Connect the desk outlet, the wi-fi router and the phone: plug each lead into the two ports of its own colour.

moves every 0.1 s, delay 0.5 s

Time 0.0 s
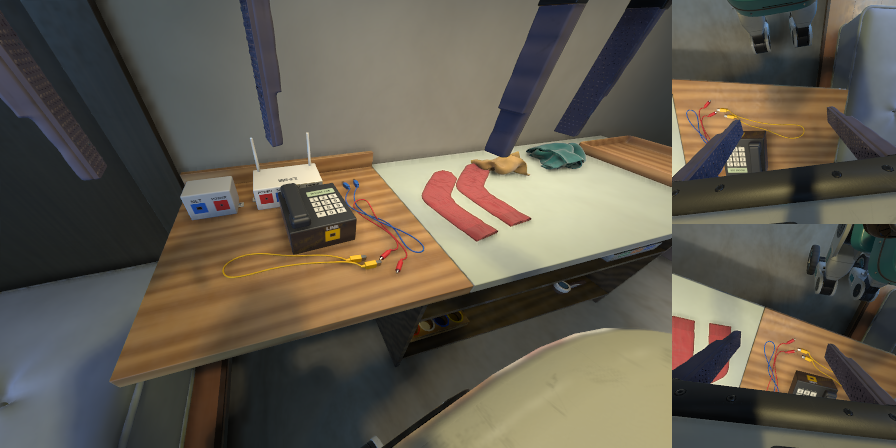C541 R557528316500600500411500454128e607486266 L467523295500600500411500454128e428477235 E473540

hold
B504500497
B516500488
B531499477
B544499467
R500501502 B552498461
B556498458
B556498458
B551498461
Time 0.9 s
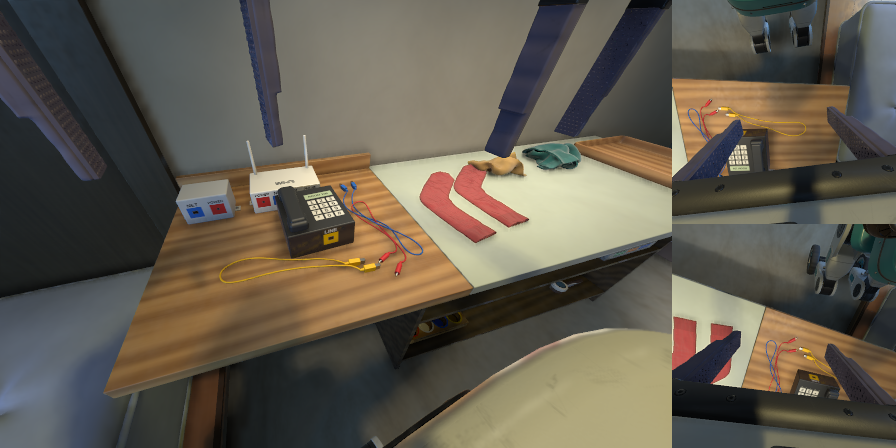C540 R557528316500600501411500454128e607486266 L467523295500600501411500454128e428477233 E473540

L501500500 B542498468
B530499477
L501499498 B515500488
hold
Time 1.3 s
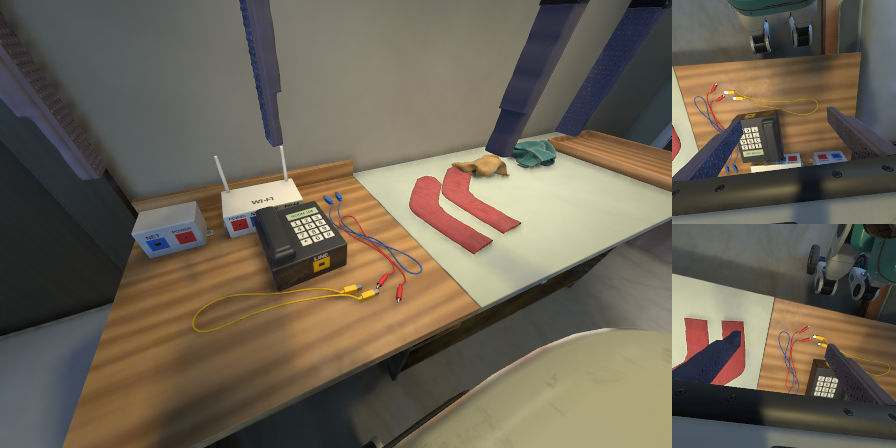C541 R557528316500600500411500454128e608486264 L467523295500600500411500454128e429477231 E473540

R500499498
hold
hold
hold
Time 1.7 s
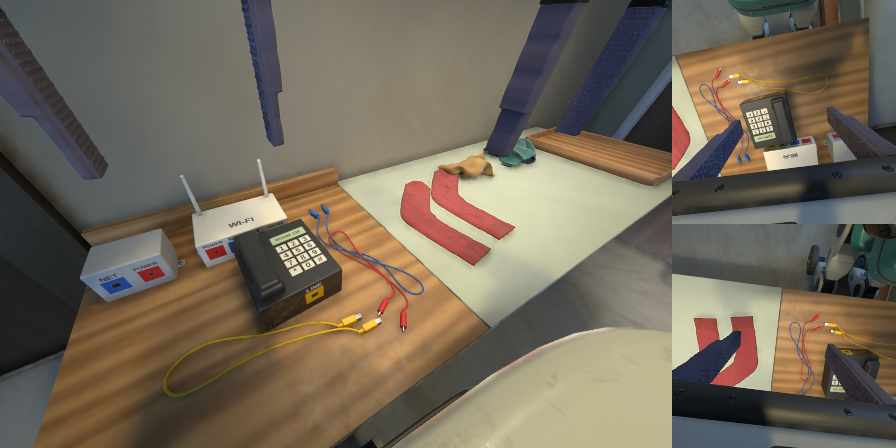C541 R557528316500600500411500454128e607486265 L468523295500600500411500454128e429477234 E473540

hold
hold
E510504
E534515
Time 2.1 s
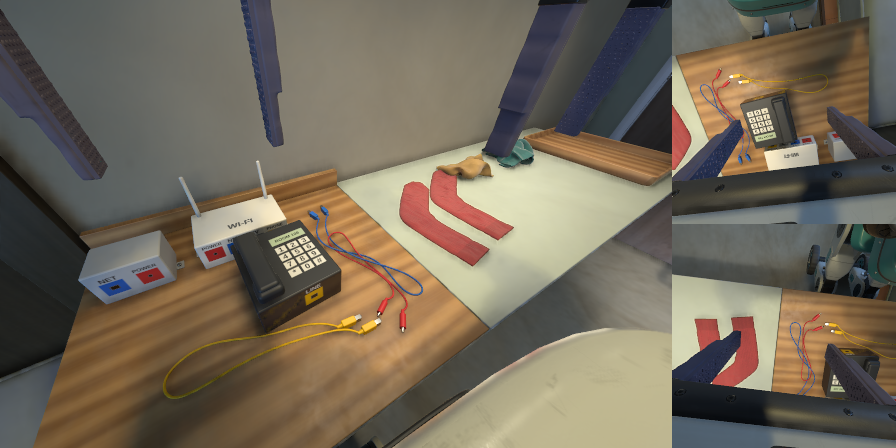C541 R557528316500600500411500454128e607486266 L468523295500600500411500454128e428477235 E473540

E563527
E581534
E577533
E553522
hold
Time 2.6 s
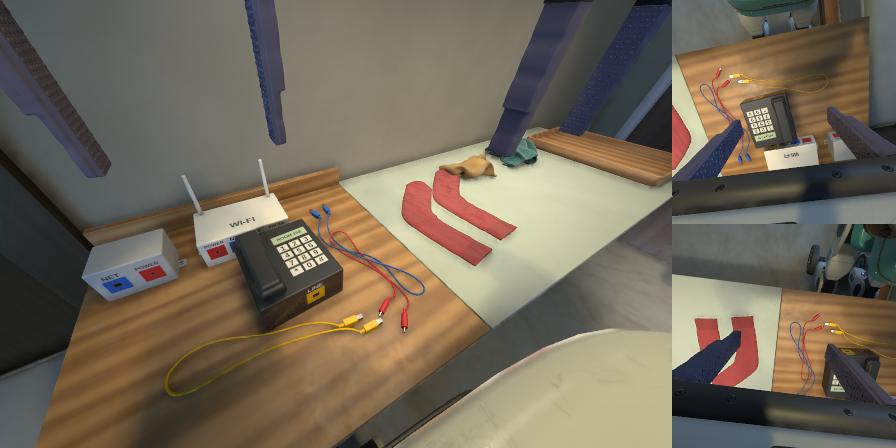C541 R559527315500600500410500456128e608485263 L469523296500600500410500456128e428476237 E474541

hold
hold
hold
hold
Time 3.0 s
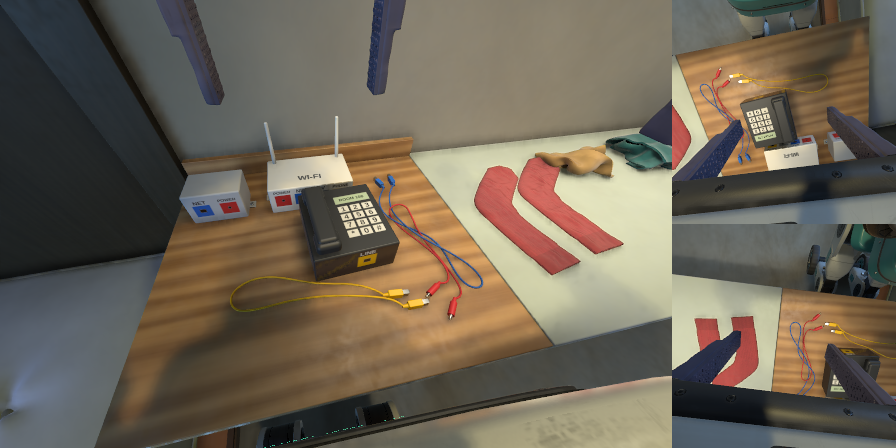C549 R584524293500600500401500487128e614482229 L492519303500600500401500487128e435473259 E492549

hold
R499505500500501500460 L501505506501504500464
R498512500500503501460 L502511514502509500500
R497520501499505501460 L503520525503515499500
R495528502498506501500 L505528535505522499500
R492539502498508502460e507508501 L505535543507526500500e502518521
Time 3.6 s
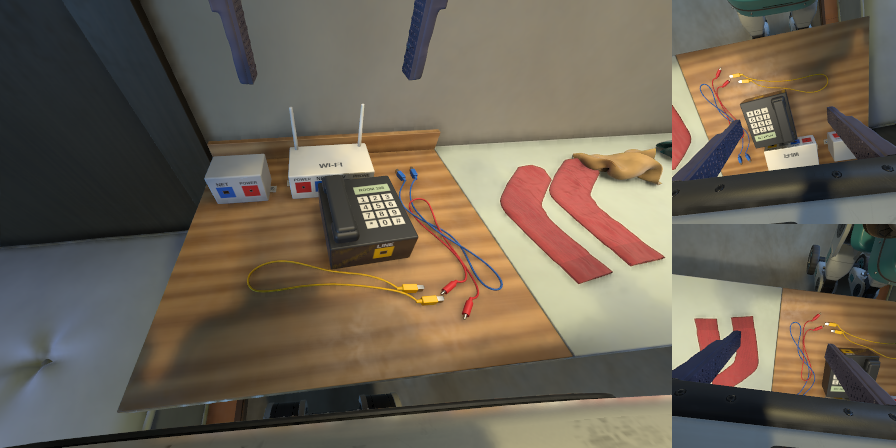C550 R588524288500600500400500493128e614482222 L497519303500600500400500493128e437473263 E496550

R491547502498511503460e508509502 L506538547507529501500e505520521
R491554502498513503460e509510505 L506538548508530501500e505523522
R489558503498514503460e508510509 L506538549508530502500e506525522
R487558504497515503468e506507515 L506538549509530503500e508527521
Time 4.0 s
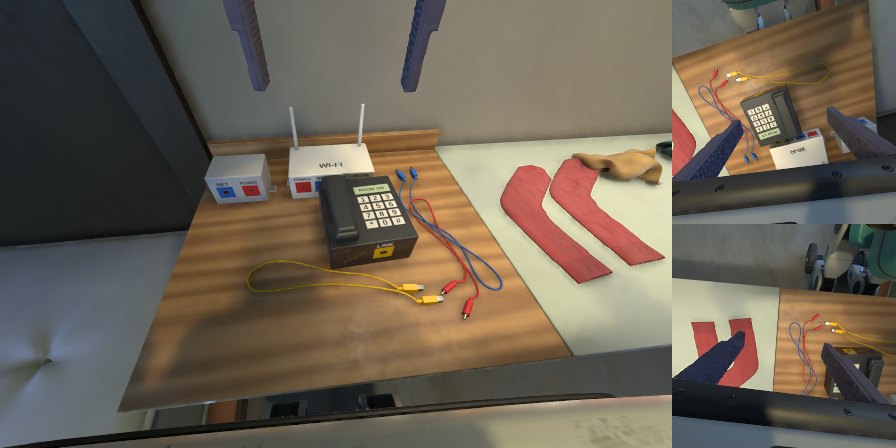C550 R587529288499600500400499497105e615483222 L498524310501600503400501506118e437476267 E496550

R484556504496517503500e502502521 L507538549509529503500e509528519
R478551506495520504500e496497529 L506538549509529504500e512529517
R473545509494523504500 L505537549509529505500e515530515
R468538511493525504500 L506537545509527505500
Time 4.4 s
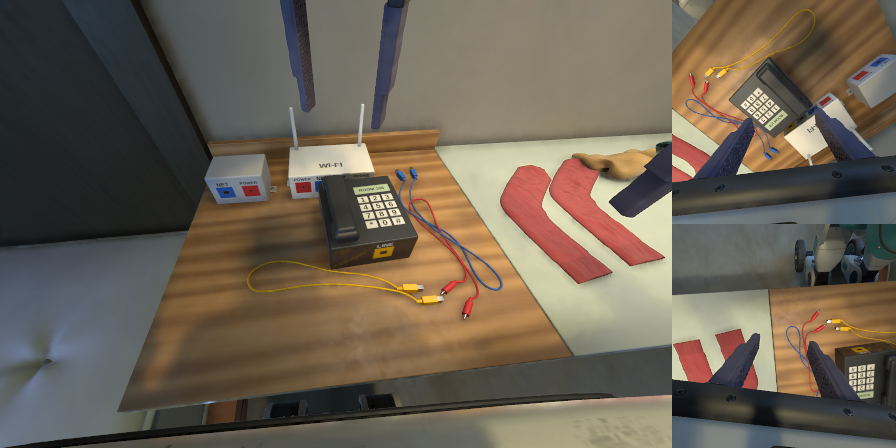C550 R583549289496600496401496513061e618487223 L500540329503599512412497548092e439485277 E496550

R466533511492526504500 L505536540508523505500
R468526510493524503500e490504538 L504531529506517503500
R471520509494520502500e493508532 L502525519505511502500
R477515507495515502500e496510524 L501516510
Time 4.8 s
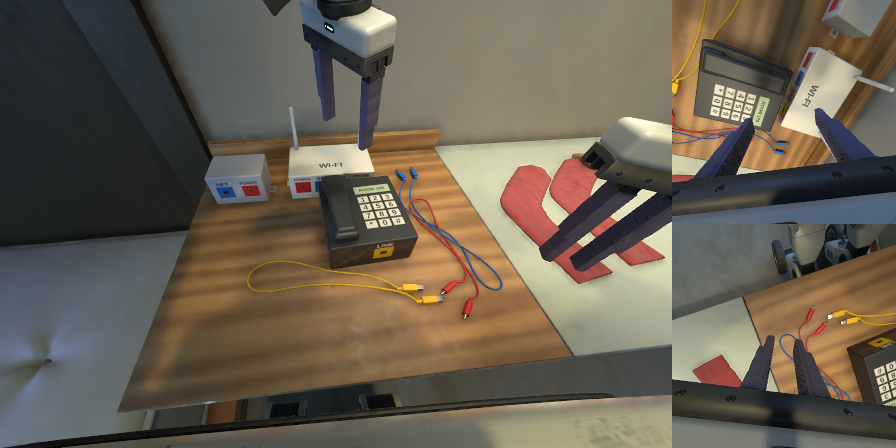C550 R576574291489599491408494539029e619488233 L503557351505598521443485581092e444498286 E496550

R484512505497510502500e500511516 L500510503
R492509502499505501500e502508509 L500505500
R497505500
R498502500 L500499500500500500500
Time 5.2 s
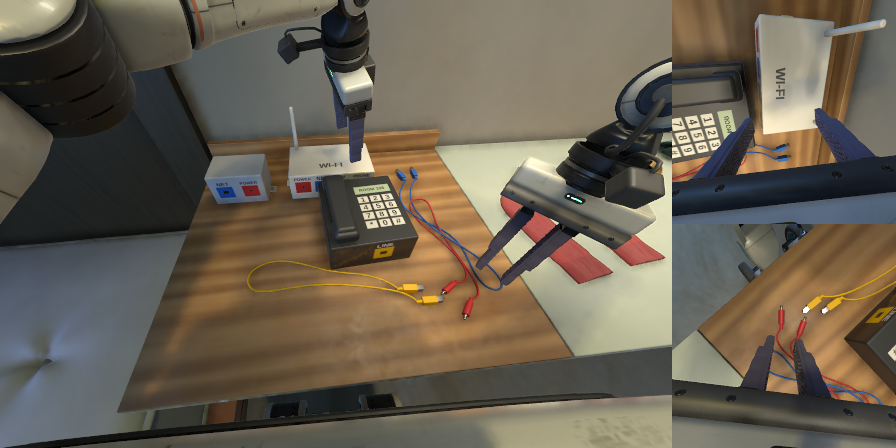C550 R562590294481597485430497571029e613487252 L505573367508596529475474593092e451512291 E496550

hold
hold
hold
L500500500
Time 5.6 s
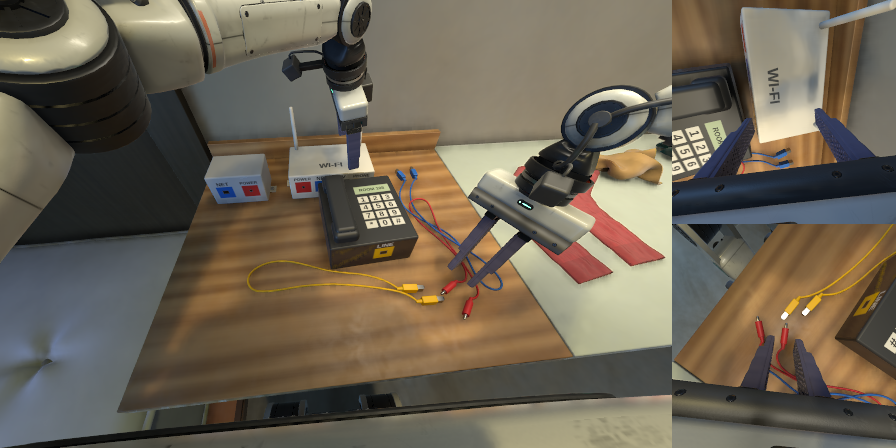C550 R554596296477596483442501582029e612490260 L505578370508595531479471594092e451514292 E496550

R502499500
R504499501500501500500
R507498502501503500500
R510497502501504500500
R512496502501504500500
R513495504502505499500
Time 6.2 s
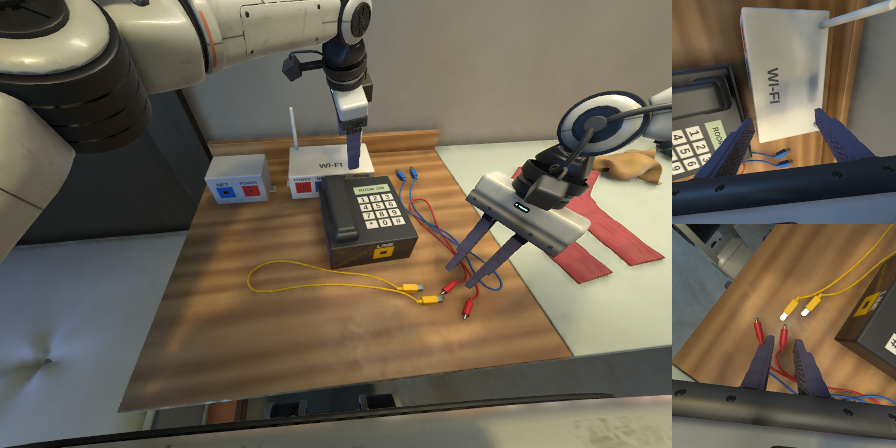C550 R554596297476596483442500582029e612491261 L505578370508595531480471594092e451514292 E496550

R515494503502506499500
R517494502502507500500
R518494502502507501500
R518495501501507501500
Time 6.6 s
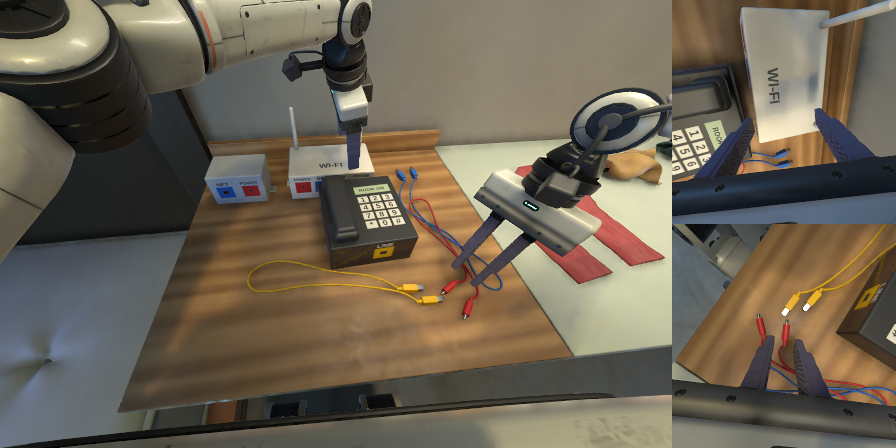C550 R557595297475596485445499584029e614491258 L505578370508595531480471594092e451514292 E496550

R518495500501508501500
R517496499502508502500
R515497498502508503500
R514498497501508503500e511514479
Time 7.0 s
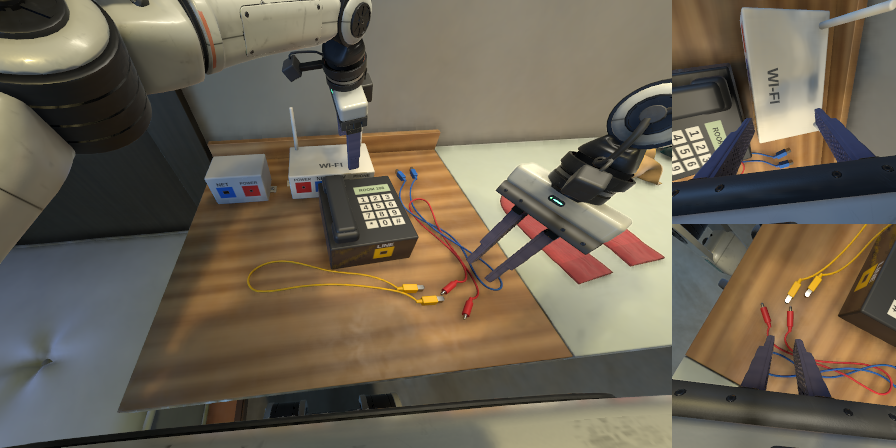C550 R563593298474596490453497588029e618492251 L505578370508595531479471594092e451514292 E496550

R511499497500508504500e513519480
R508500496500507505500e512520481
R505502496500506505500e511522484
R501504495499504505500e511524487
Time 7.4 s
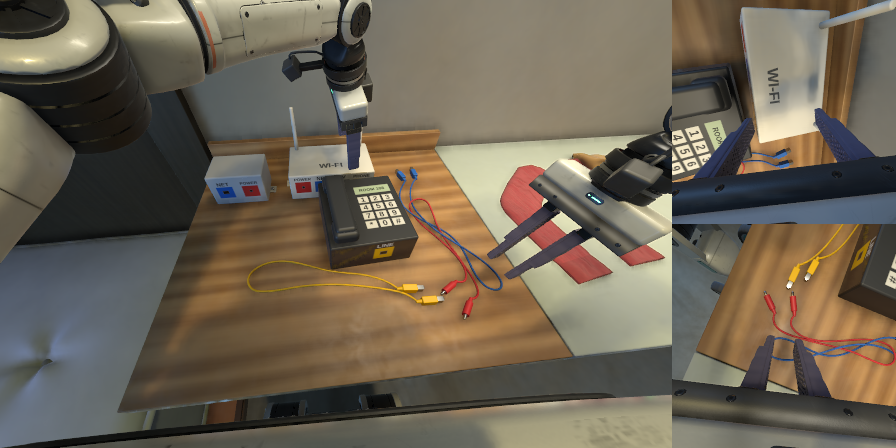C550 R571591299471596496464493593029e623495241 L505578370508595531479471594092e451514292 E496550

R497505496499503506500e511527489
R494505497499503507500e510528491
R490505497499501507500e508529496
R487506497499499506500e507529499
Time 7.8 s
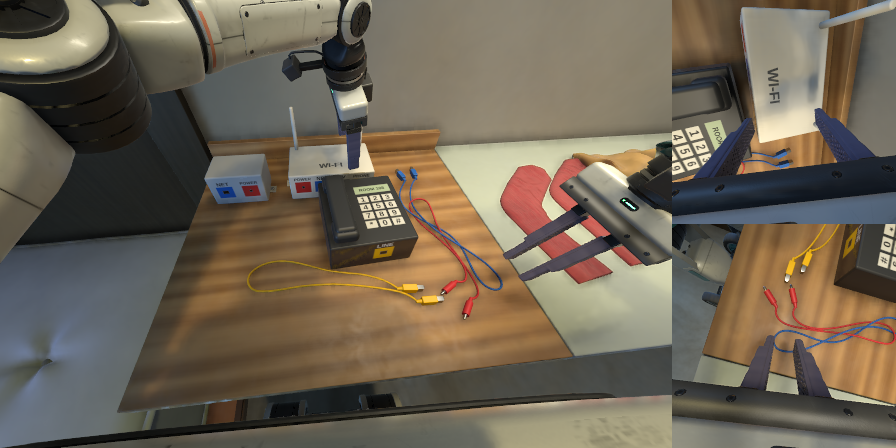C550 R576590297464593501476490597029e628503231 L505578370508595531479471594092e451514292 E496550

R485506498499498505500e506527502
R483505499499497505500e504526508
R481504499499496504500e503524511
R480504499498495503500e502521515
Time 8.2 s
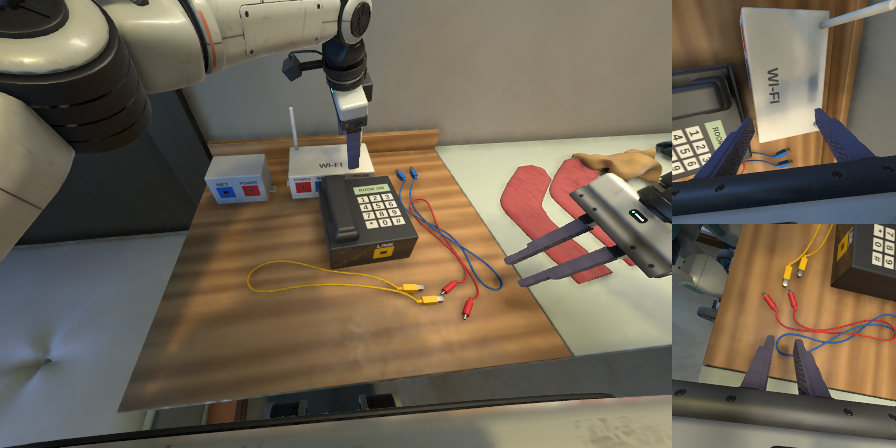C550 R575592296455589503483489598029e633514226 L505578370508595531479471594092e451514292 E496550

R480503500499494502500e501518518
R481502500499493501500e499516520
R482502499499492500500
R484502499500492499500
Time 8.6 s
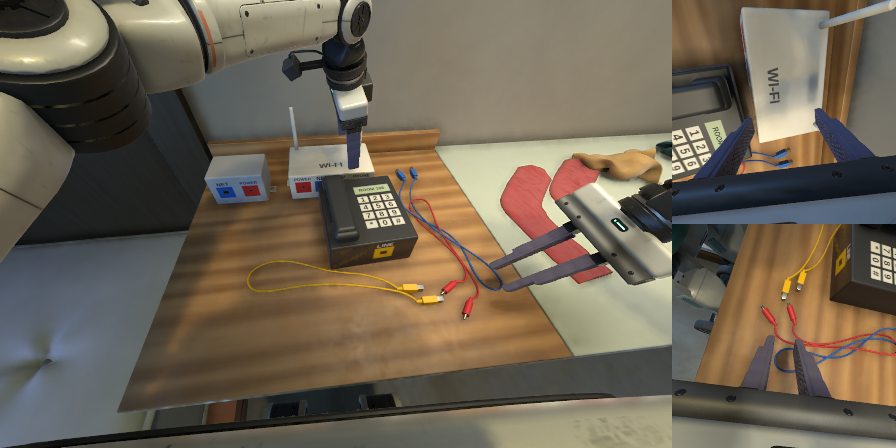C550 R569594295447585500481488598029e636526227 L505578370508595531479471594092e451514292 E496550

R486501500500492498500e497504520 Le501500500
R488500500500492497500e496500521
R489500501501491495500e495497525
R492501501501492494500e494495522 Le499499499
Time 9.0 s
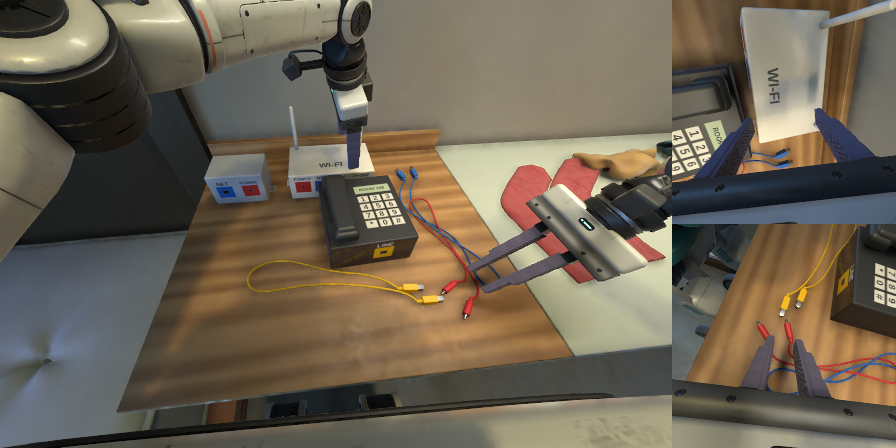C550 R560595294445583493473490596029e636535235 L505578370508595531479471594092e451514292 E496550

R495501500501494494500e496494518
R498499501501495494500e495492516 Le500499499
R500499501501495494500
R501499502501495493500e494491514
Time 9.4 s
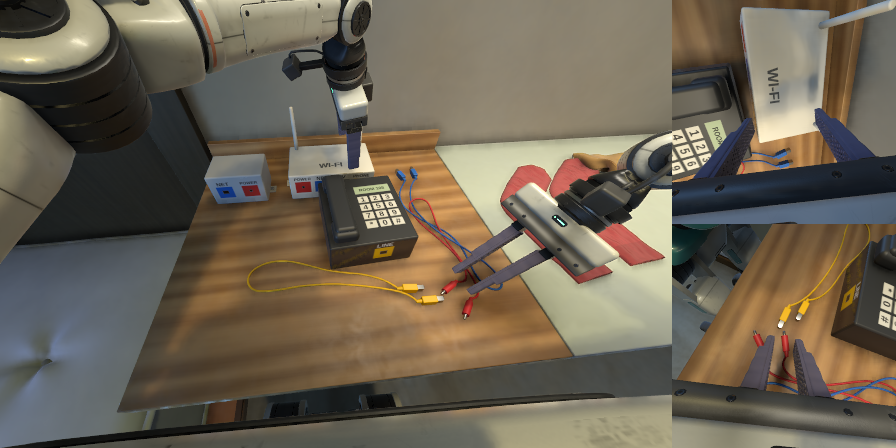C550 R554596294448584487462491592029e634538244 L505578370508595531480471594092e451514292 E496550

R502500502501496493500
R503499503502497494500e496488508
R504499502501497495500
R504498502501497495500
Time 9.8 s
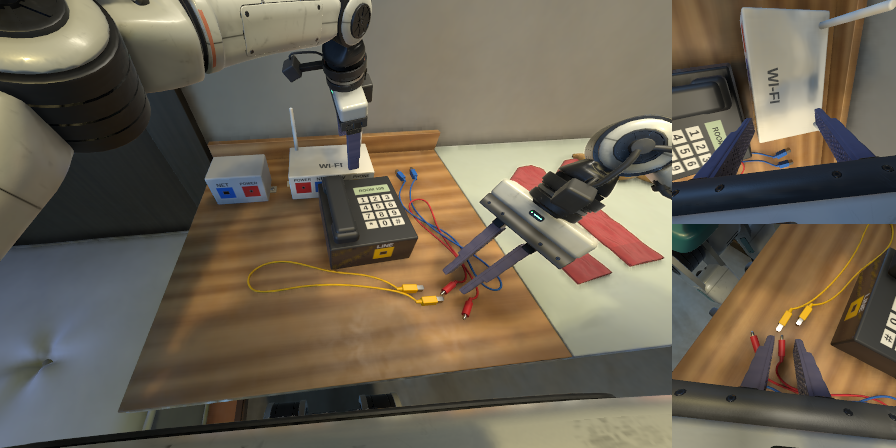C550 R551597294458589483451494587029e632535252 L505578370508595531479471594092e451514292 E496550

R503499502501498496500e497492505
R503499502501499497500
R502499501501499498500
R501500501
